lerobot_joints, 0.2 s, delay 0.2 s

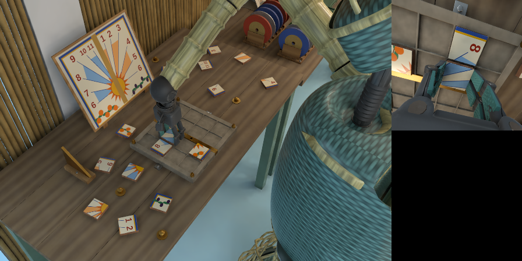R joints 119 8 50 111 -71 -55 -15, 611 80 47, 1 -10 -100, 98 18 0, 56. Torso joints 651. Base. Camera -109 682 1095, 47 -48 -74, -71 -71 0
{"j1.pos": 118.8, "j2.pos": 8.1, "j3.pos": 49.9, "j4.pos": 110.5, "j5.pos": -71.1, "j6.pos": -55.1, "j7.pos": -14.9, "grip.pos": 50, "t1.pos": 651.2, "forward.pos": 0.0, "left.pos": 0.0, "turn_left.pos": 0.0}

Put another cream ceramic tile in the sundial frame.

{"j1.pos": 118.7, "j2.pos": 8.0, "j3.pos": 49.7, "j4.pos": 110.5, "j5.pos": -71.3, "j6.pos": -54.8, "j7.pos": -14.8, "grip.pos": 47, "t1.pos": 651.2, "forward.pos": 0.0, "left.pos": 0.0, "turn_left.pos": 0.0}
